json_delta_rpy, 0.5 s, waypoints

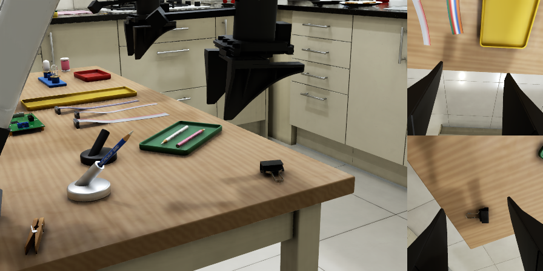R 398 -294 117, -5 5 -100, 4 100 5, 75. L 395 295 111, 1 -2 -100, -3 100 -2, 75. Camera 156 -947 291, 30 90 -30, 95 -32 -2

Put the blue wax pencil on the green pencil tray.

{"right": {"position": {"x": -17.1, "y": 2.0, "z": 5.2}, "rotation": {"roll": -1.0, "pitch": -2.7, "yaw": -3.0}, "grip": 0.46}}
